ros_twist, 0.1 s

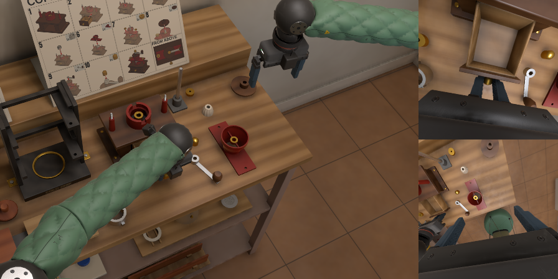R 720 28 1067, 0 0 -100, 0 -100 0, 110. L 662 323 827, 17 -1 -99, 15 -99 3, 19. Camera -17 624 2065, 49 -30 -82, -36 -93 12

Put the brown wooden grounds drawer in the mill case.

right_twist: {linear: {x: 0.000, y: 0.000, z: 0.000}, angular: {x: 0.00, y: 0.00, z: 0.00}}
right_gripper: {position: 0.110}
left_twist: {linear: {x: 0.042, y: 0.012, z: 0.000}, angular: {x: 0.00, y: 0.00, z: 0.00}}
left_gripper: {position: 0.010}
